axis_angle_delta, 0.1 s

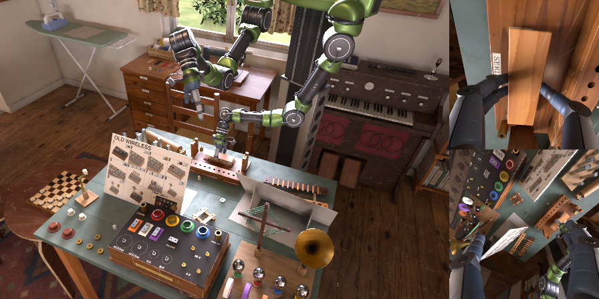R 655 -3 533, -1 10 -99, -39 -92 -9, 126, tips 0 -75 145, 12 74 147, -12 74 147. L 385 -138 49, 0 0 -100, 91 41 0, 42, tips 0 31 145, 12 -29 146, -12 -29 146. Base. Camera 1255 756 1133, -55 -54 -64, -72 69 3

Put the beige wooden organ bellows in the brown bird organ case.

right position: 0.0 0.0 0.0; thumb: 0.0 0.1 0.0; index: 0.0 0.0 0.0; middle: 0.0 0.0 0.0
left position: 0.0 0.0 -0.7; rotation: -0.56 -0.54 0.63 0.1; gripper: 2.8; thumb: 0.0 -1.9 -0.5; index: 0.0 1.5 -0.4; middle: 0.0 1.5 -0.4
base: 0.0 0.0 0.0
